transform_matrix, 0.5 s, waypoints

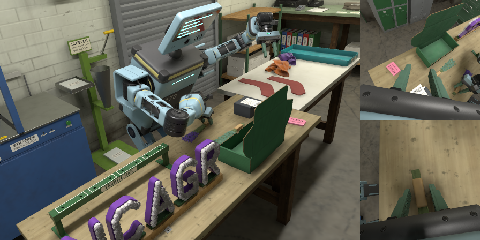R 254 78 21, -6 47 -88, 99 12 0, 41. L 479 330 367, 48 -50 -72, -71 -70 1, 40. Base. Camera 1174 -1063 829, -62 63 -47, 74 67 -7
right matrix: -0.102 0.993 -0.056 0.254 0.873 0.116 0.475 0.078 0.478 0.000 -0.878 0.021; gripper: 0.041
left matrix: 0.511 -0.714 0.479 0.479 -0.510 -0.700 -0.500 0.330 0.693 0.011 -0.721 0.367; gripper: 0.040
base: 0.000 0.000 0.000

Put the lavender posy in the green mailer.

right matrix: -0.102 0.993 -0.056 0.254 0.873 0.116 0.474 0.078 0.478 0.000 -0.879 0.021; gripper: 0.035
